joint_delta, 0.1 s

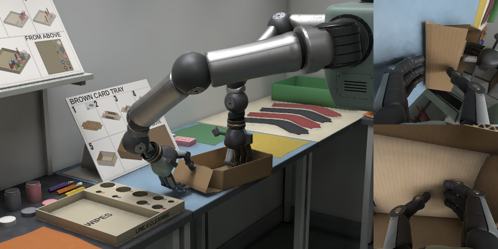R joints 91 10 -120 94 -62 -2 -92, 471 -37 19, 0 -3 -100, -7 -100 3, 26, tips 0 -20 142, 23 24 145, 0 24 145, -23 24 145. L joints 81 40 -117 69 -38 53 -156, 538 172 49, -24 -74 -62, -18 -60 78, 45, tips 0 32 145, 23 -31 146, 0 -31 147, -23 -31 147. Torso joints 765. Base. Camera -358 1613 646, 51 -82 -25, -85 -52 -1

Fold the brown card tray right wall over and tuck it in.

R492497494492504498496512t500491503i500503501m500503502r500504501 L481492508482512521500501t500501500i500499500m500500500r500501500
